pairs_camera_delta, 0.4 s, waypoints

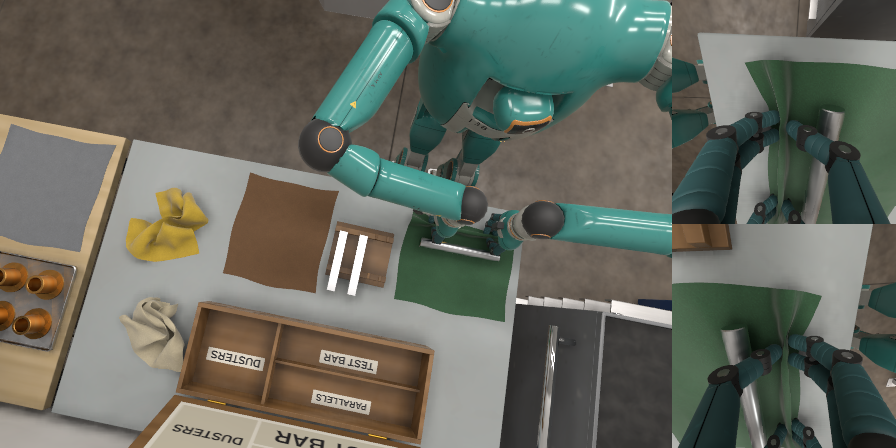R 253 4 951, 0 17 99, 20 -97 17, 6, tips 0 -11 145, 12 13 146, -12 11 146. L 393 33 946, -1 17 98, -21 96 -17, 6, tips 0 11 145, 12 -12 146, -12 -11 146. Base. Camera 1804, 0 -17 -99

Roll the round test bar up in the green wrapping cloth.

R: position x=-1 y=+1 z=+3 rotation rx=+0.2 ry=+0.0 rz=+0.1 grip=-6 thumb thumb_x=+0 thumb_y=+5 thumb_z=+0 index index_x=+0 index_y=-5 index_z=+0 middle middle_x=+0 middle_y=-6 middle_z=+0 | L: position x=+1 y=+2 z=+3 rotation rx=+0.3 ry=+0.2 rz=-0.1 grip=-6 thumb thumb_x=+0 thumb_y=-6 thumb_z=+1 index index_x=+0 index_y=+5 index_z=+0 middle middle_x=+0 middle_y=+6 middle_z=+1
